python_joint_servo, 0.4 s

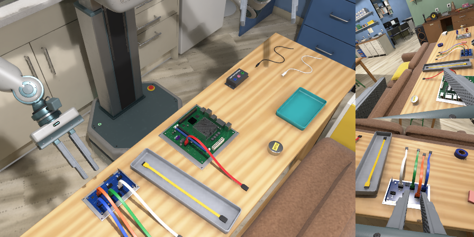R joints 25 102 -58 124 -162 24 79, 515 -561 86, 75 0 -66, 1 -100 0, 25. L joints 46 23 -19 124 -116 76 -12, 631 40 327, 52 -80 -31, -85 -46 -23, 128. Torso joints 688. Camera 977 -720 832, -43 47 -77, 73 68 2
right.servo_j([0.435, 1.787, -1.017, 2.166, -2.820, 0.415, 1.380])
right.gripper.move(0.025)
left.servo_j([0.805, 0.404, -0.325, 2.165, -2.033, 1.332, -0.204])
left.gripper.move(0.128)
torso.move(0.688)

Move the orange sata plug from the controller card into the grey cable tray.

right.servo_j([0.661, 1.692, -1.247, 2.075, -2.885, 0.399, 1.367])
left.servo_j([0.803, 0.405, -0.325, 2.165, -2.034, 1.331, -0.205])
